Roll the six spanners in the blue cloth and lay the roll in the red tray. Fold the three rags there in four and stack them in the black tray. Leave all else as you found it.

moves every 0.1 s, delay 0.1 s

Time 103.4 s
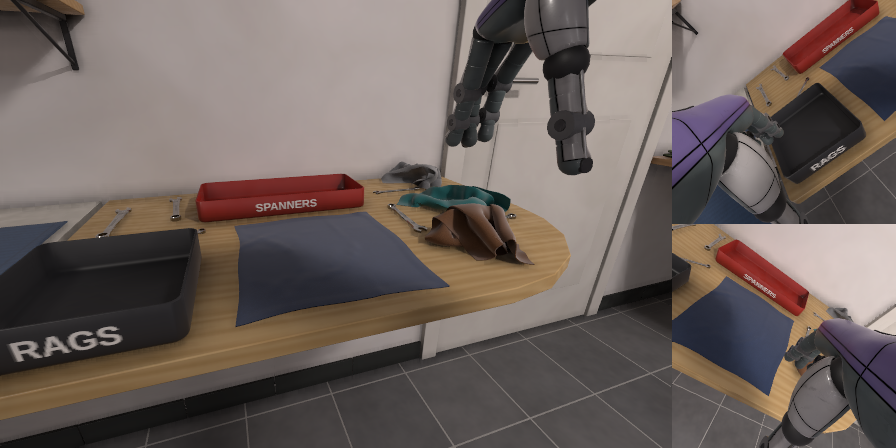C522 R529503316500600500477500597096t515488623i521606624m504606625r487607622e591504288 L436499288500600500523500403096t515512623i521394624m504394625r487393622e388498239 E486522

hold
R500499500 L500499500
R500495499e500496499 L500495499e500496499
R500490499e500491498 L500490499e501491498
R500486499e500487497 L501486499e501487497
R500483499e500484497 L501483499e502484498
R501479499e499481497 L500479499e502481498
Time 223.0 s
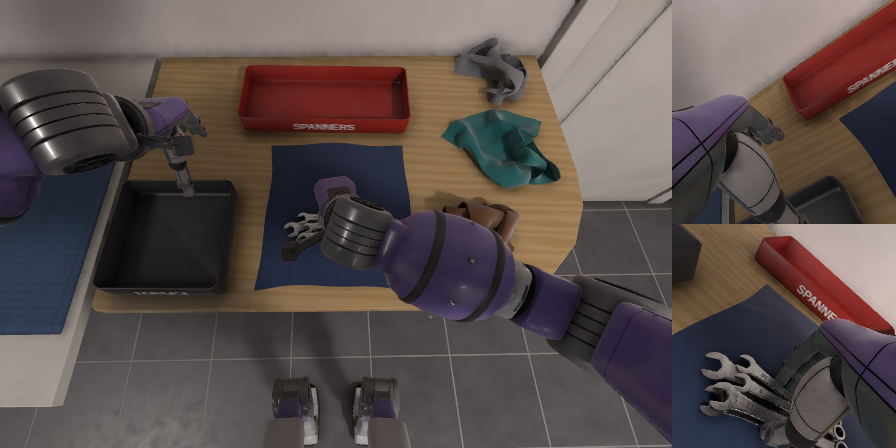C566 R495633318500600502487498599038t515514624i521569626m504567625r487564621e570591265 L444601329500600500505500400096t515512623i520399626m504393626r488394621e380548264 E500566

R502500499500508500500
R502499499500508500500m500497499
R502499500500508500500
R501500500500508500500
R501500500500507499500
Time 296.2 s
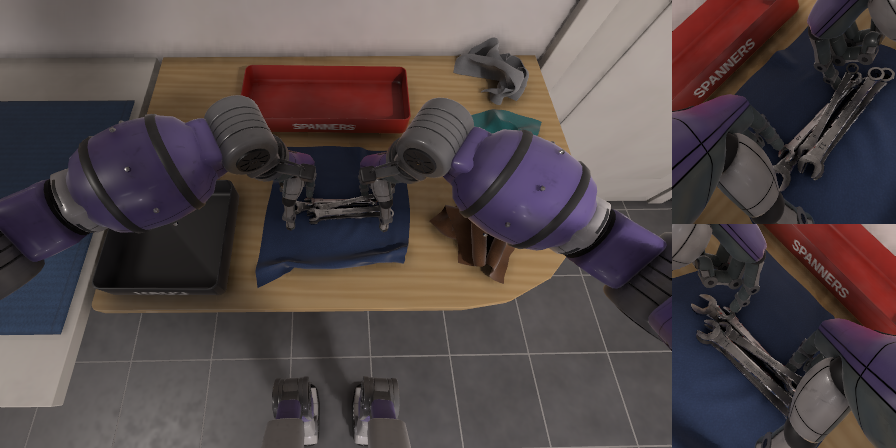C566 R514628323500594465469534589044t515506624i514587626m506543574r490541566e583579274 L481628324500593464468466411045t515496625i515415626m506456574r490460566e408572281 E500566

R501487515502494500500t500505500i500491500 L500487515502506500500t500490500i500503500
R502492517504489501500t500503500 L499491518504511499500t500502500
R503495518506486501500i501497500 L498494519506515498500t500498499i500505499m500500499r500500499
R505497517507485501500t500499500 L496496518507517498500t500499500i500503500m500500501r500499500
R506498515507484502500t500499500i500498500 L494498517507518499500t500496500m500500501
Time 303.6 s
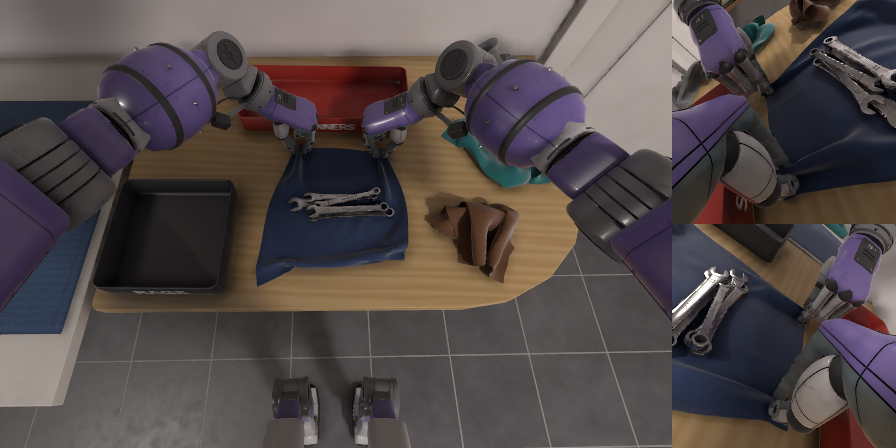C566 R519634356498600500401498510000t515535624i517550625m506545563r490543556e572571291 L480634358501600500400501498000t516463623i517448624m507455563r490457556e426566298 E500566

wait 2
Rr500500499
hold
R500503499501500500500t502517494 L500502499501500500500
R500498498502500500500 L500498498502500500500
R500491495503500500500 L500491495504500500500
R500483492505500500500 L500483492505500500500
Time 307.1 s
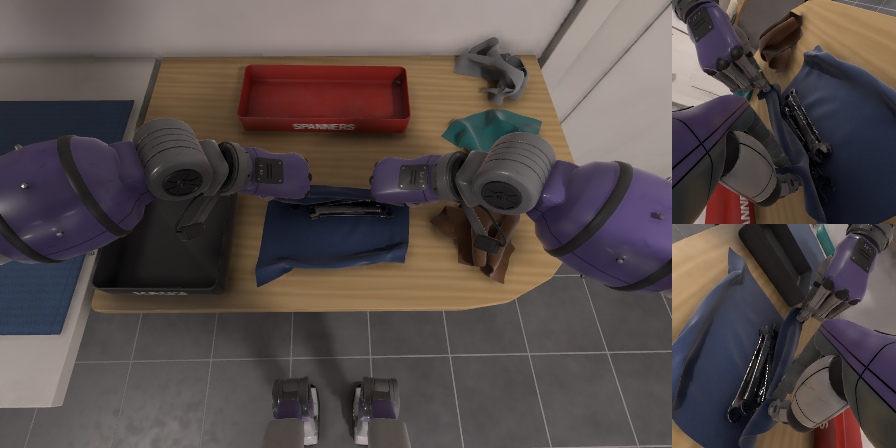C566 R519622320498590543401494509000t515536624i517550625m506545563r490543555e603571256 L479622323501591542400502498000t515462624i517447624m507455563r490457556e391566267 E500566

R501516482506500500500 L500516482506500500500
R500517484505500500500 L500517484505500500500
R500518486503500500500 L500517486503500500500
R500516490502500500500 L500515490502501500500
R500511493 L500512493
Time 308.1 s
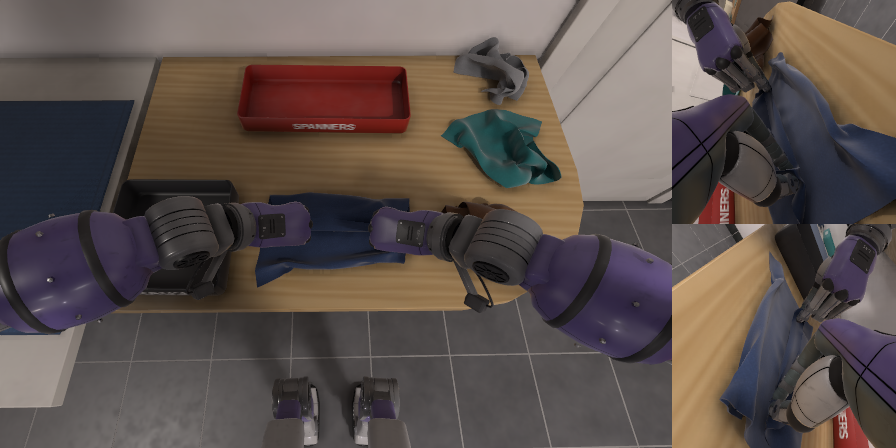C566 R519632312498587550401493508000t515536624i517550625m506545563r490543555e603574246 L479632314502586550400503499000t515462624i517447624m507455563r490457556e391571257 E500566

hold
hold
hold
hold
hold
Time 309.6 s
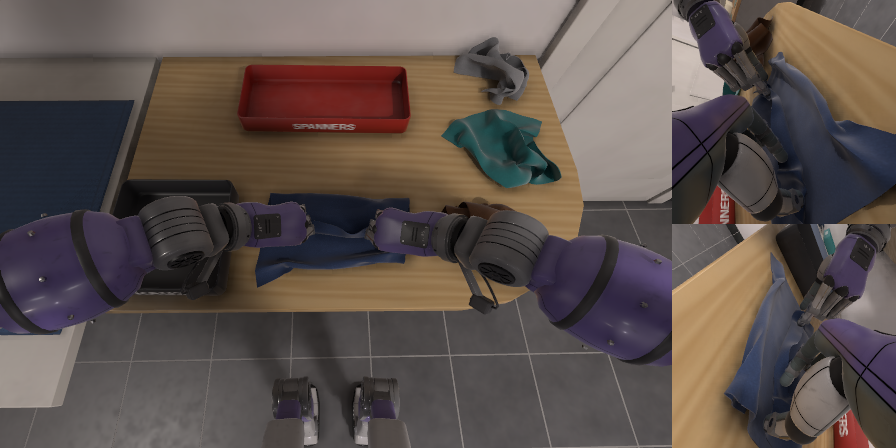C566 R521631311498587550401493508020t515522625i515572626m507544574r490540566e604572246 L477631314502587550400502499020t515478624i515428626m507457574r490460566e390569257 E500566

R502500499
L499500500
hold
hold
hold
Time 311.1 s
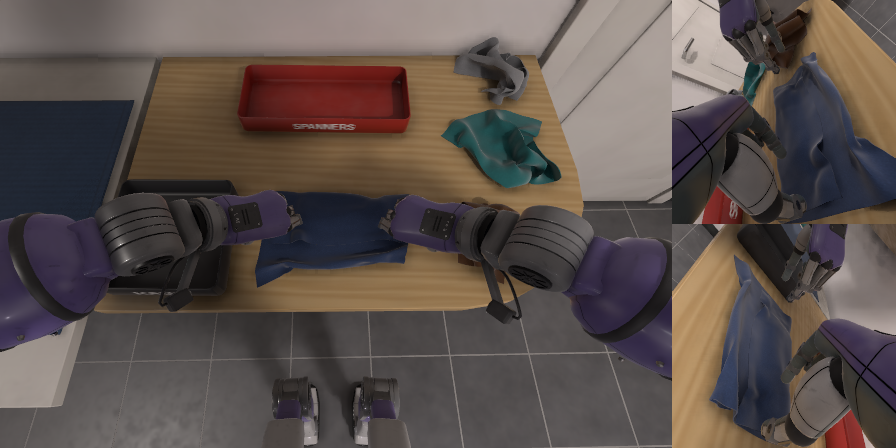C566 R527620308503593537407488536027t515517625i515576626m506544574r490540566e608569239 L471620310498593537405510470027t515482624i515423625m507457575r490460566e385565250 E500566

R506493500493515504500 L493493498493484495500
R507494501493515504500 L493494499493484495500
R506494500493514505500 L493495499493485495500
R506494501493514505500 L494496499492485495500
R506496500492515504500 L493496500492484496500
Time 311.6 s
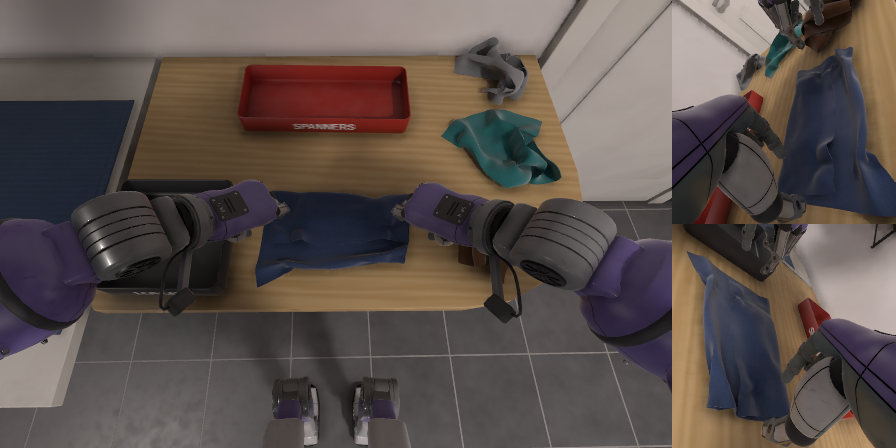C566 R531617308502597523422487561027t515517625i515576626m506544574r490540566e607571236 L467617309498597523419512443027t515482624i515423625m507457575r490460566e385566246 E500566

R505496501492515504500 L493496500493484496500
R505497501492515505500 L493497500493484495500
R505497501493515504500e496504498 L494498500492484495500
R505498500493514504500e495505498 L494498501492485495500
R505498501492515504500e494507498 L494499501492484495500
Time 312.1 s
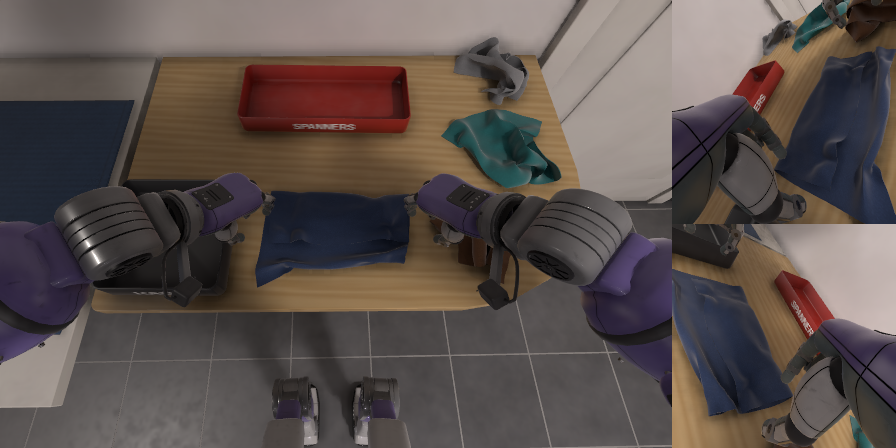C566 R533615308499599511440491579027t515517625i515576626m506544574r490540566e604574234 L464616309501600510438508422027t515482624i515423625m507457575r490460566e386568243 E500566

R504499501492515505500 L494500501493484496500
R502499501494511504500 L496499501495488497500
R502501500496508502500 L497499500496491497500
R501500500498505501500
L499500500499498500500
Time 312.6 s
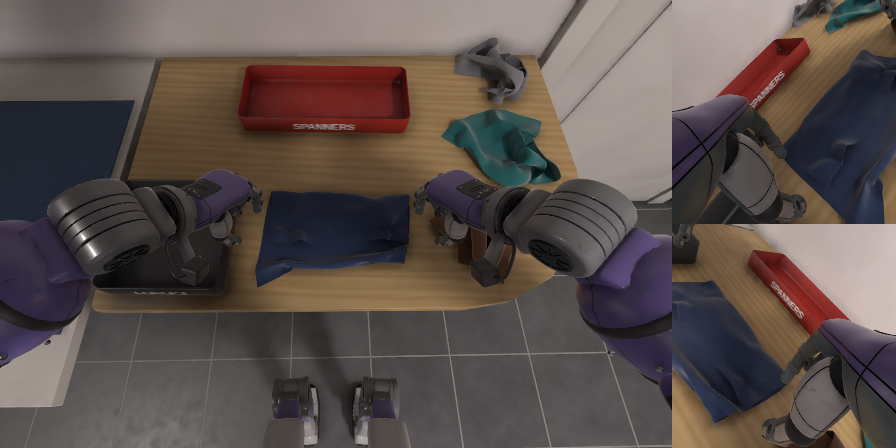C566 R534615307493600500459497591027t515517625i515576626m506544574r490540566e601577233 L462616309507600500457503410027t515482624i515423625m507457575r490460566e387570241 E500566

hold
L500500501500500500500
hold
R499500500t500505500i500497500
R494501498500502499500t500507500i500495500
R486502495499504499500i500495500
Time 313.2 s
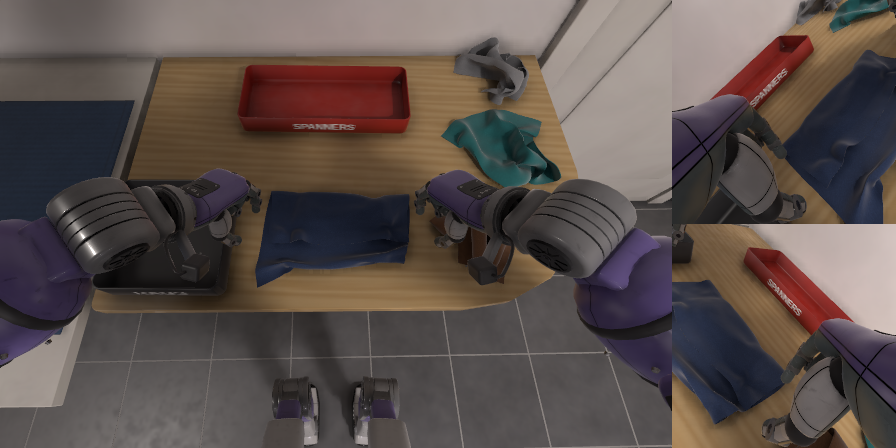C566 R534615307494600500459497591024t515520625i515574626m506544574r490540566e600578233 L462616309507600500458503410027t515482624i515423625m507457575r490460566e387570242 E500566

R478505492499506498500t500505500i500494500
R474508491499508497500t500501500i500498500
R473511491499510497500t500506499i500493499m500500499r500500499
R476513493499510497500t500502500i500497500m499500500r500501500
R480516495498510497500t500505499i500494499
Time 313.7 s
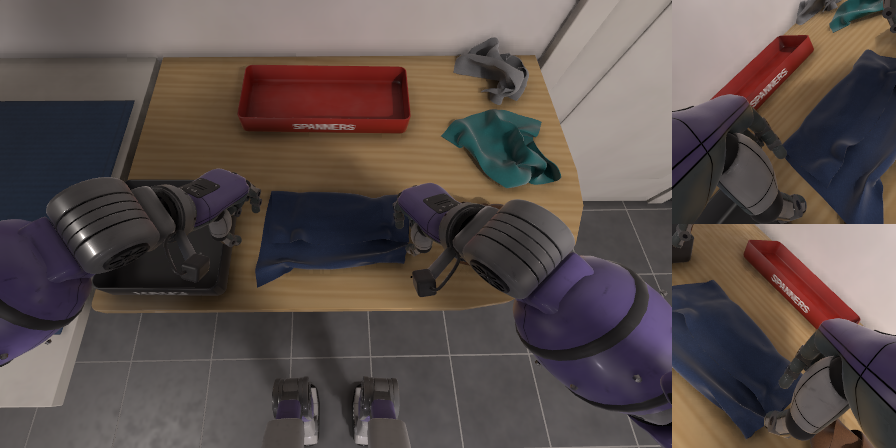C566 R521620303498600499474501596011t515528624i515566625m506544574r490540566e583591232 L462616309507600500458503410027t515482624i515423625m507457575r490460566e387570242 E500566

R483518497498509497500t500499500i500501500m500500501
R486521499499505498500
R490523500r500499500
R495521500
R498516499
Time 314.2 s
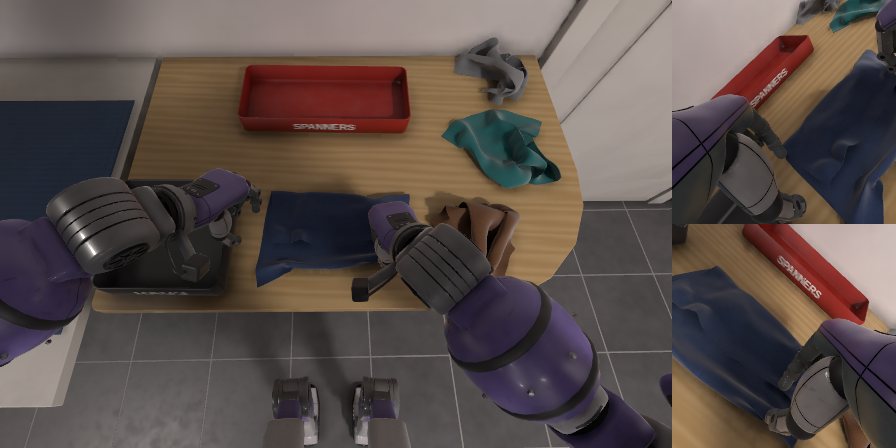C566 R515630302501600497482503598012t515527624i516566625m506544575r490540566e574595229 L462616309507600500458503410027t515482624i515423625m507457575r490460566e387570242 E500566

R500509499
hold
hold
hold
hold
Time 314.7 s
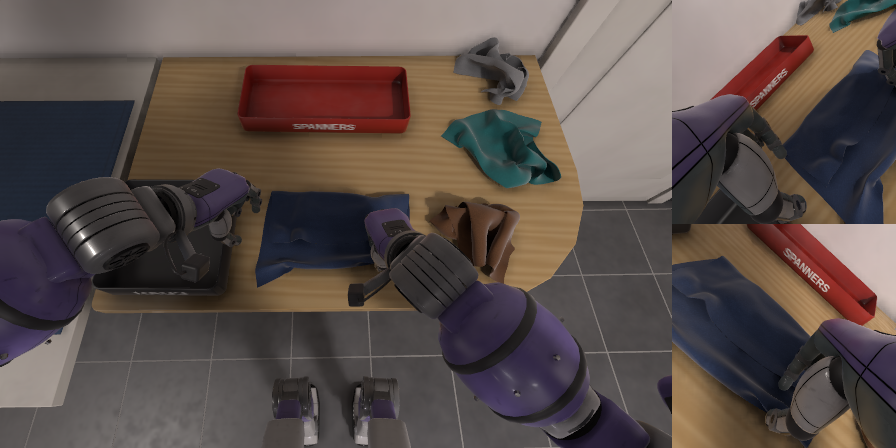C566 R515633302501600497482503598012t515527624i515566625m506544575r490540566e574595228 L462616309507600500458503410027t515482624i515423625m507457575r490460566e387570242 E500566

Rt500505500i500496500
hold
Rt500505500i500496500
Rt500504500i500495500
Rt500504500
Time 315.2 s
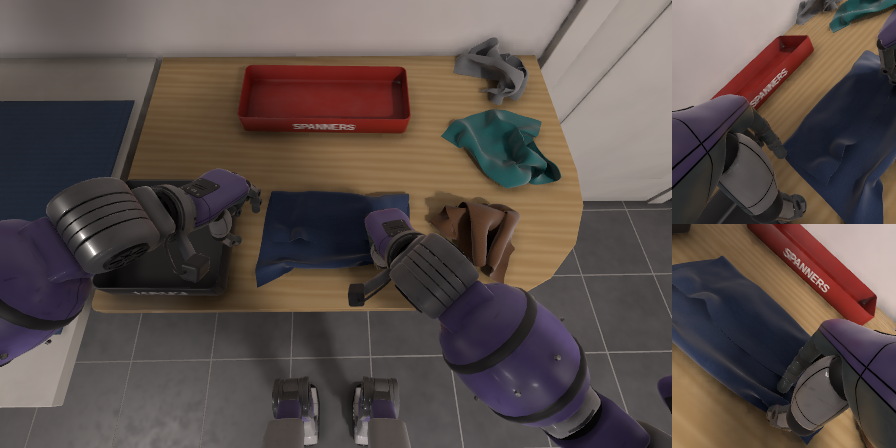C566 R515633302501600497482503598005t515532624i516562625m506544575r490540566e574595228 L462616309507600500458503410027t515482624i515423625m507457575r490460566e387570242 E500566

Rt500504500i500495500
Rt500504500i501495500
Rt500504500i501495500
Rt500504500i501495500
Rt500504500i501495499
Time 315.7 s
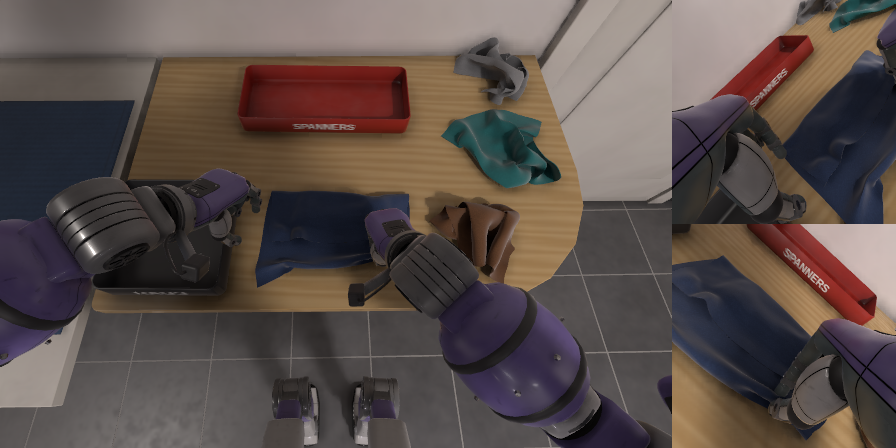C566 R515633302501600497482503598000t515539624i517555626m506544575r490540566e574595228 L462616309507600500458503410027t515482624i515423625m507457575r490460566e387570242 E500566

Rt500505500i501494499
Rt500506500
Rt500507499i501493498
Rt500505498i500495498
Rt500512496i501488496m500500498r500501499
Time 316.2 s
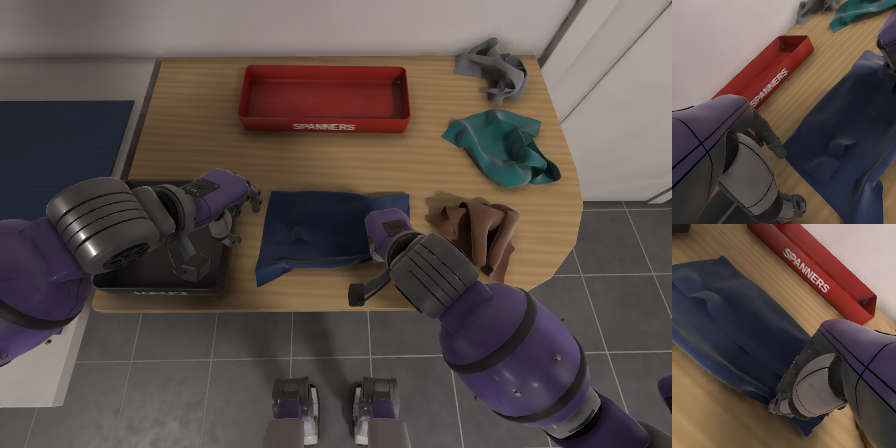C566 R515633302501600497482503598000t515540626i517554626m506544575r490540566e574595228 L462616309507600500458503410027t515482624i515423625m507457575r490460566e387570242 E500566

Rt501518493i503481493m500500497r500500497
Rt502521492i504478491m500500497
Rm500500497r500500497
Rm500500497r500500497
Rm500500497r500500497
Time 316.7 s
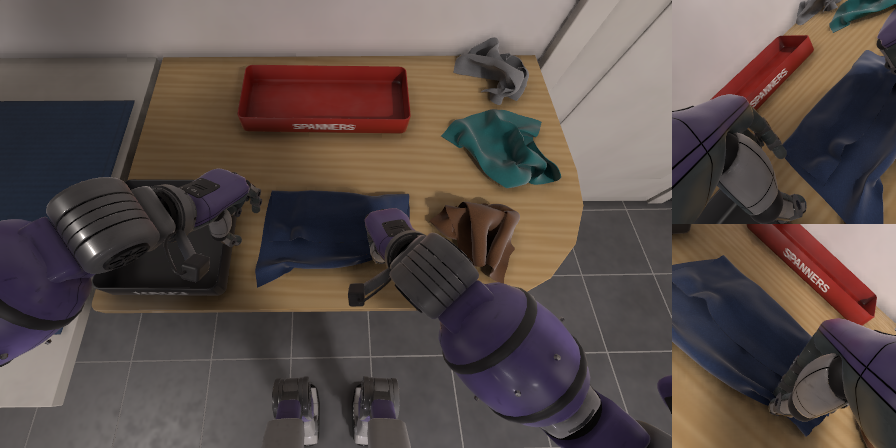C566 R515633302501600497482503598000t515540625i517553626m506544570r490540562e574595228 L462616309507600500458503410027t515482624i515423625m507457575r490460566e387570242 E500566

Rm500500497r500500497
Rm500500497r500501497
Rm500500497r500501497
Rm500500497
Rm500500497r500501498
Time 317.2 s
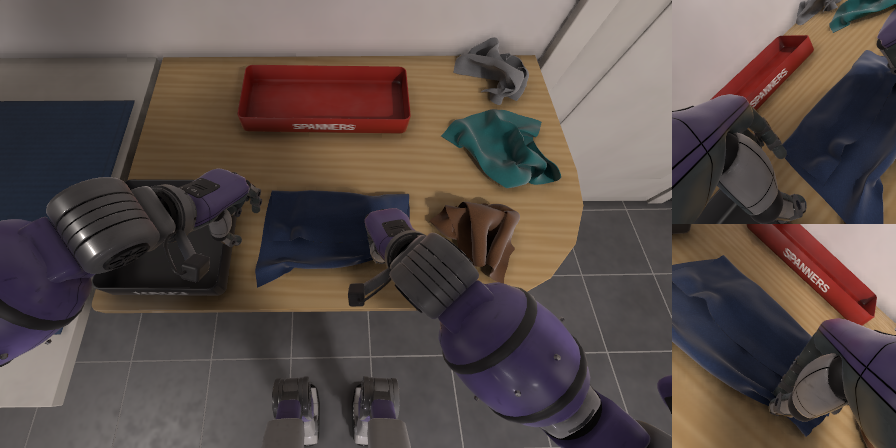C566 R515633302501600497482503598000t515540625i517553626m506544566r490541557e574595228 L462616309507600500458503410027t515482624i515423625m507457575r490460566e387570242 E500566

Rm500501498
Rr500501499
Rm500501499r499501500
R500497501
R500493501r500501500
R500489502
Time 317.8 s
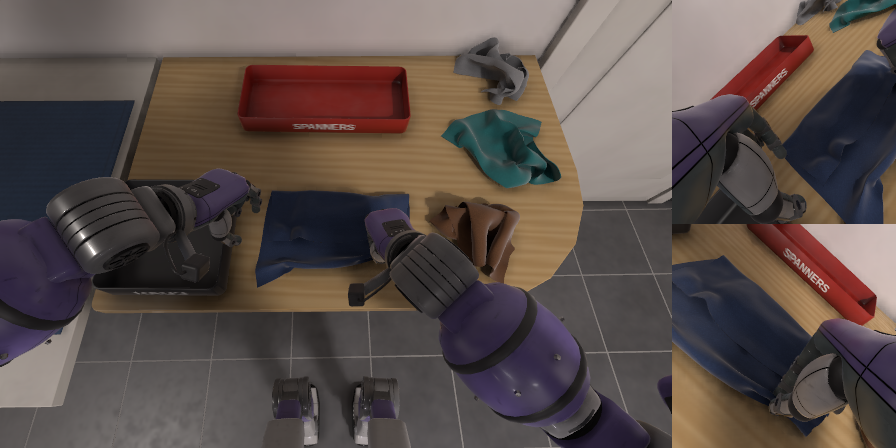C566 R515632302501600497482503598000t515540625i517553626m506545563r489543556e574595229 L462616309507600500458503410027t515482624i515423625m507457575r490460566e387570242 E500566

R500486503
R500484504
R500482504
R500483504
R500486503
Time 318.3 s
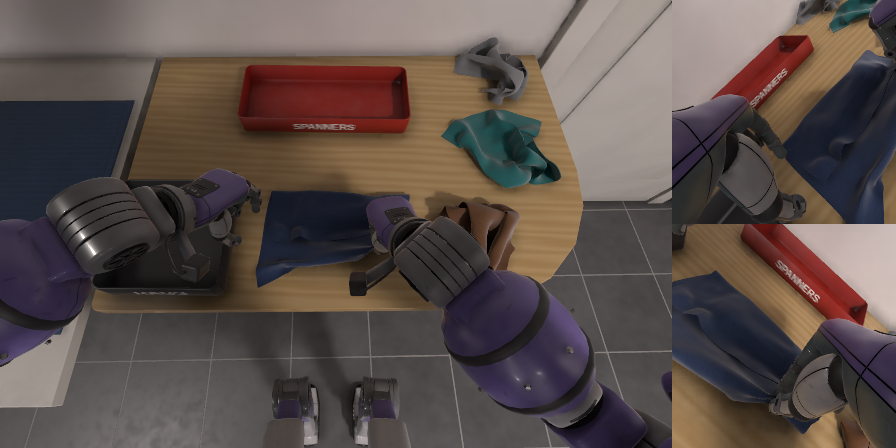C566 R515624304501600497482503598000t515540625i517553626m506545562r490543556e572596233 L462616309507600500458503410027t515482624i515423625m507457575r490460566e387570242 E500566

R500491502
hold
hold
hold
hold
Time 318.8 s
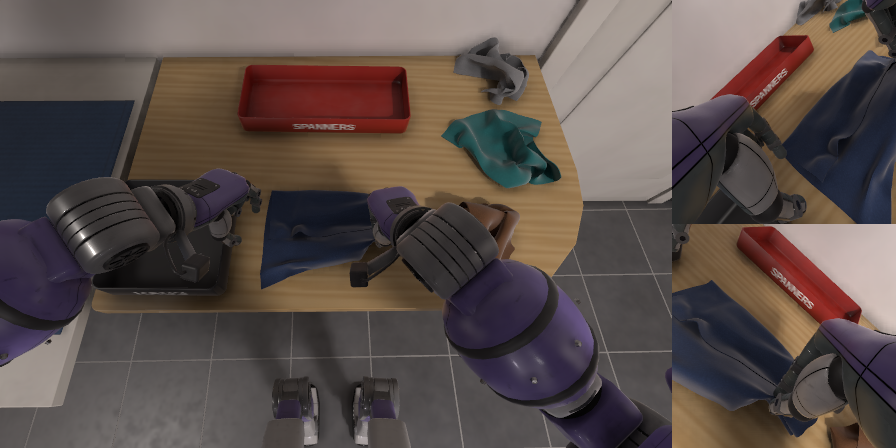C566 R515621305501600497482503598000t515540625i517553626m506545562r490543556e572596234 L462616309507600500458503410027t515482624i515423625m507457575r490460566e387570242 E500566

hold
hold
hold
hold
hold
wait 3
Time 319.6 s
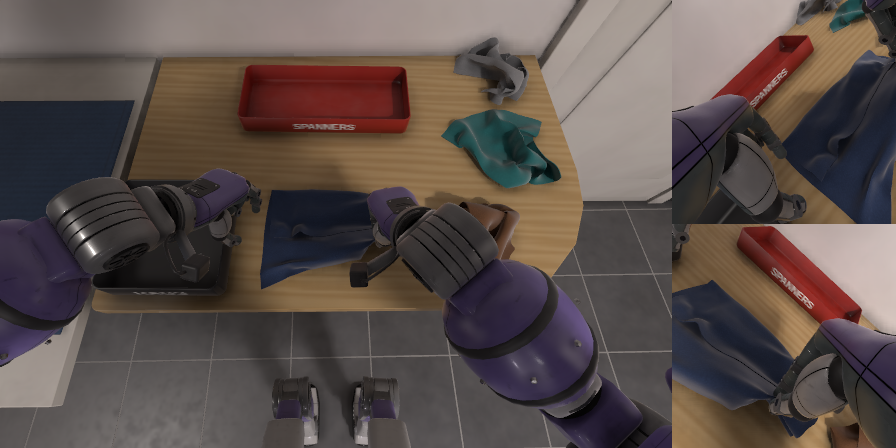C566 R515621305501600497482503598000t515540625i517553626m506545562r490543556e572596234 L462616309507600500458503410027t515482624i515423625m507457575r490460566e387570242 E500566

hold
hold
hold
hold
hold
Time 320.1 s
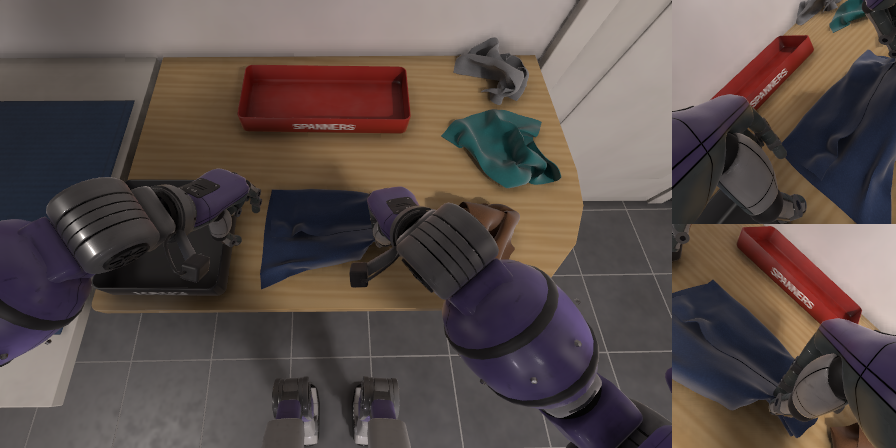C566 R515621305501600497482503598000t515540625i517553626m506545562r490543556e572596234 L462616309507600500458503410027t515482624i515423625m507457575r490460566e387570242 E500566

hold
hold
hold
hold
hold
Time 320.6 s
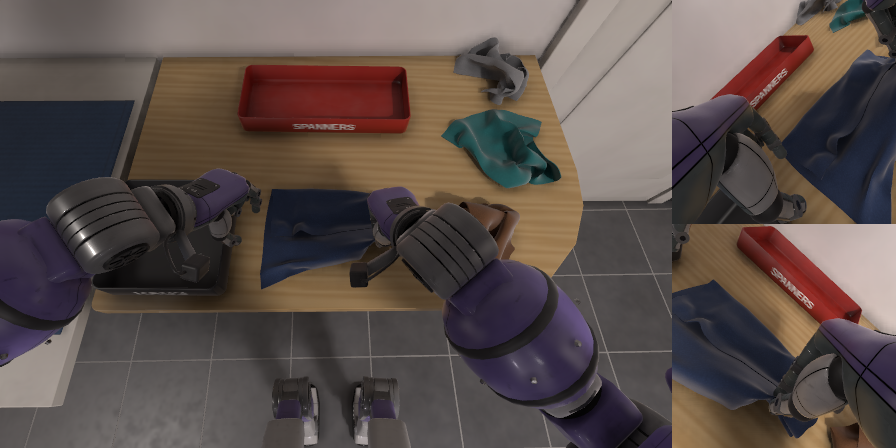C566 R515621305501600497482503598000t515540625i517553626m506545562r490543556e572596234 L462616309507600500458503410027t515482624i515423625m507457575r490460566e387570242 E500566

hold
hold
hold
hold
hold
hold
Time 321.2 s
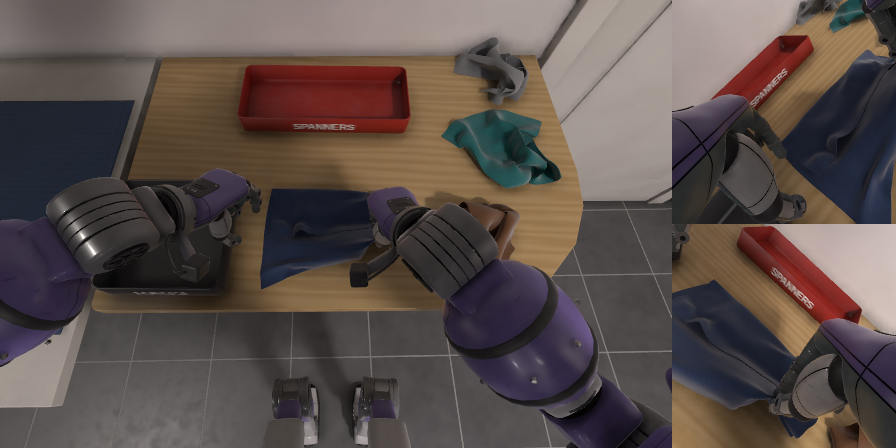C566 R515621305501600497482503598000t515540625i517553626m506545562r490543556e572596234 L462616309507600500458503410027t515482624i515423625m507457575r490460566e387570242 E500566

hold
hold
hold
hold
hold
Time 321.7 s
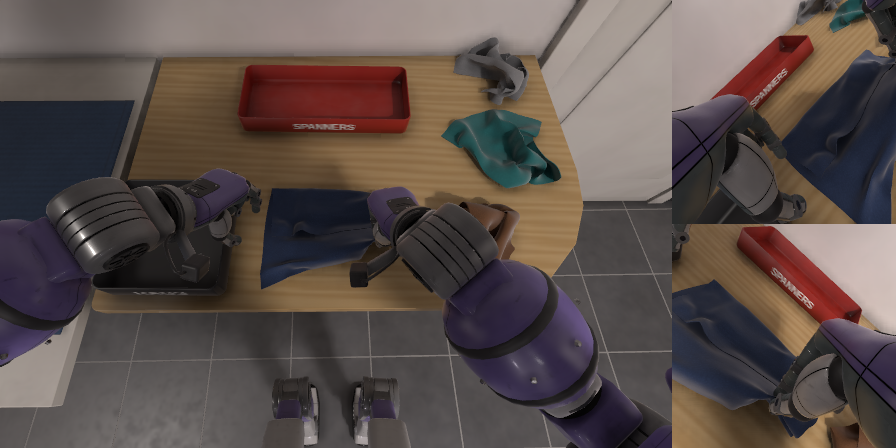C566 R515621305501600497482503598000t515540625i517553626m506545562r490543556e572596234 L462616309507600500458503410027t515482624i515423625m507457575r490460566e387570242 E500566

hold
hold
hold
hold
hold
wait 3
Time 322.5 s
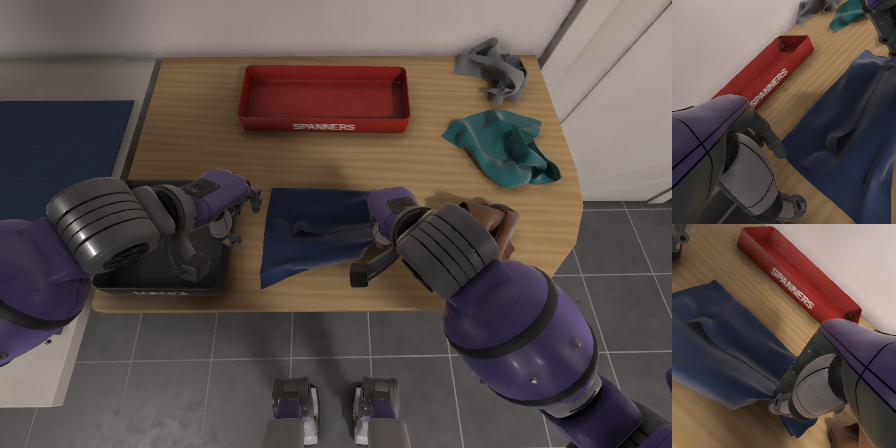C566 R515621305501600497482503598000t515540625i517553626m506545562r490543556e572596234 L462616309507600500458503410027t515482624i515423625m507457575r490460566e387570242 E500566

hold
hold
hold
hold
L503500496500504500500
L506501491500509501500
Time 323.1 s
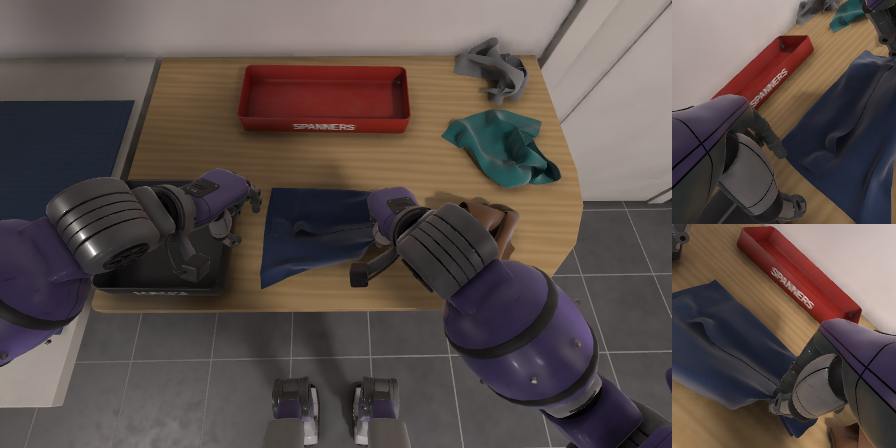C566 R515621305501600497482503598000t515540625i517553626m506545562r490543556e572596234 L462616308507600500454503411027t515482624i515423625m507457575r490460566e387570242 E500566

L510502487500514502500
L513503484500518502500
L513504484500520502500
L512505485501520502500
L511507487500519502500
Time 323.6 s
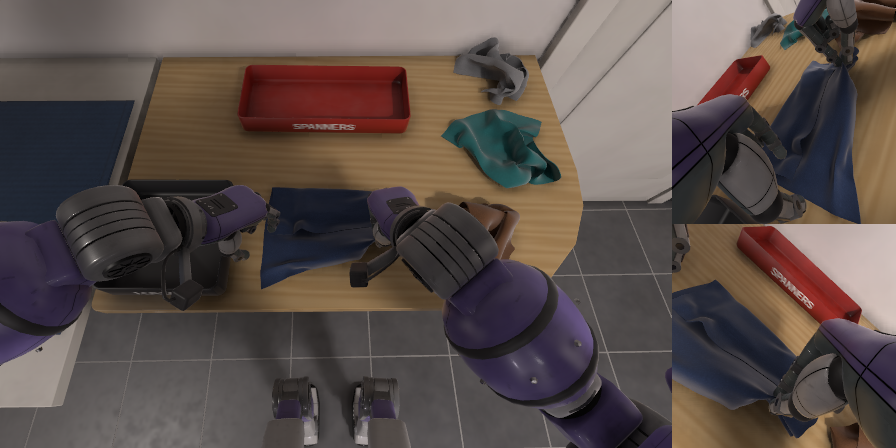C566 R515621305501600497482503598000t515540625i517553626m506545562r490543556e572596234 L468618300502600499427501431027t515482624i515423625m507457575r490460566e386568244 E500566

L510509488500520502500
L510510490500520502500
L509513491500519502500
L508518493500514501500
L506523494500509501500
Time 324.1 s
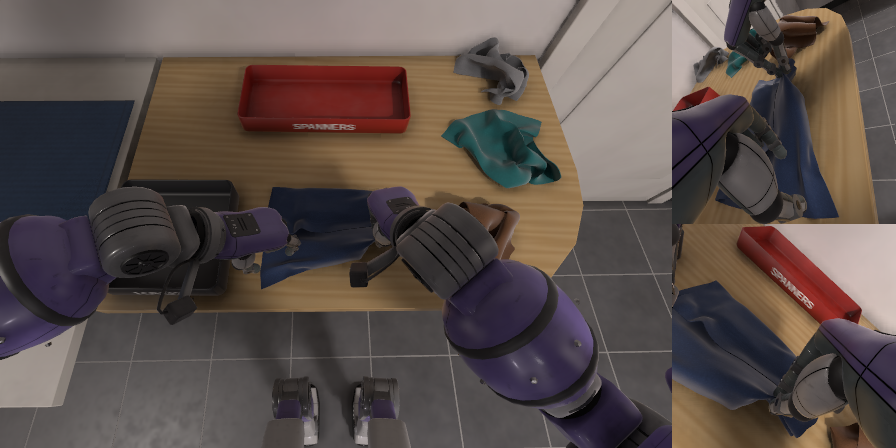C566 R515621305501600497482503598000t515540625i517553626m506545562r490543556e572596234 L473625295499600499410498457027t515482624i515423625m507457575r490460566e387569249 E500566

L505525495
L504522497500501500500
L502514498
hold
hold
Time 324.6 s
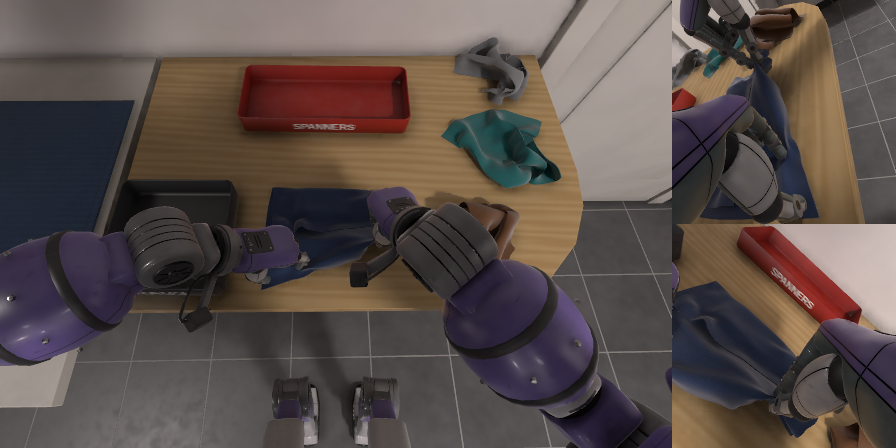C566 R515621305501600497482503598000t515540625i517553626m506545562r490543556e572596234 L474633294498600499409498459027t515482624i515423625m507457575r490460566e390572248 E500566

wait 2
L500501500
L500503500
L500504500
L500503500
L499503500
L499504500
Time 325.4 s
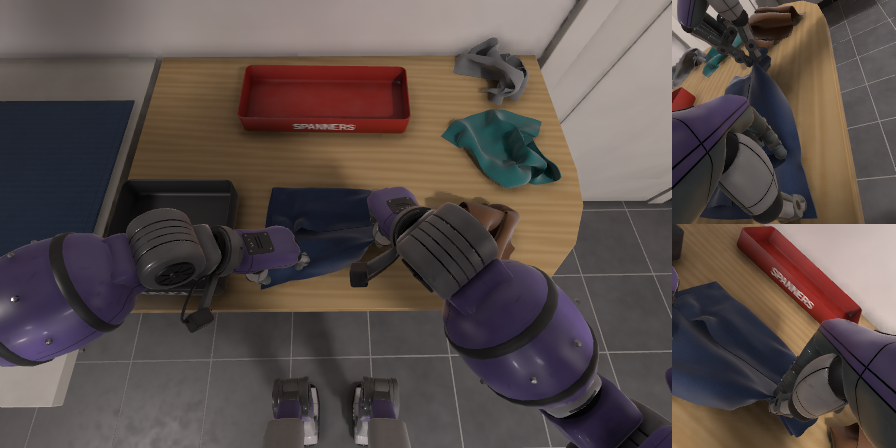C566 R515621305501600497482503598000t515540625i517553626m506545562r490543556e572596234 L474634294499600500409499459027t515482624i515424625m507457575r490460566e390573248 E500566

hold
hold
hold
Lt500495500i500504500
L500503500t500489500i500509500
Lt500488500i500511500
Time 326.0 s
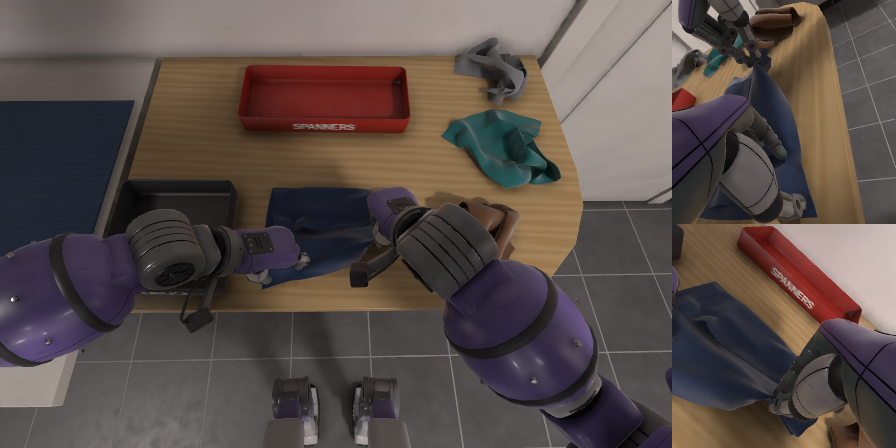C566 R515621305501600497482503598000t515540625i517553626m506545562r490543556e572596234 L475634294499600500409499459021t515478624i515426625m507457575r490460566e390573248 E500566

L500503501t500489500i500512500
L501504501t501498499i501505499
Lt502485495i503518495m500500498r500500498
L500503500t503473489i505529488m500500497r500500497
L501502500t503470487i505530486m500500497r500500497
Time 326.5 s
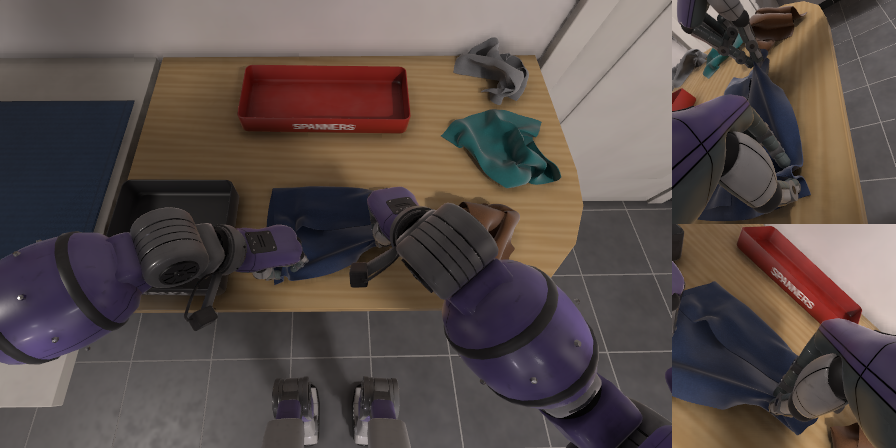C566 R515621305501600497482503598000t515540625i517553626m506545562r490543556e572596234 L475634294499600500409499459000t517459621i518445622m507457573r490460564e391573248 E500566

L502502500t502478490i503522489m500500497r500500497
L502502500m500500497r500500497
L501503501t502478489i503523488m500500497r500500497
L501503501t503477489i505524488m500500497r500500497
L501503501t503479490i504522489m500500497r500499497
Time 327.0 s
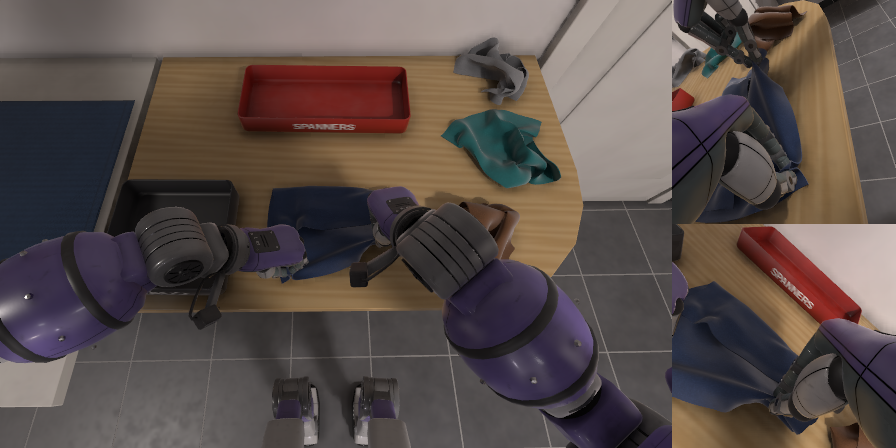C566 R515621305501600497482503598000t515540625i517553626m506545562r490543556e572596234 L476635295499600499409498459000t516458621i517445623m507457568r490460559e392574249 E500566

Lt503480491i504521490m500500497
Lt502482493i503519492m500500497r500499498
Lt502484494i503517493r500499499
Lt501486495i502515494m500499498r500499499
Lt499490497i499511496r500499499
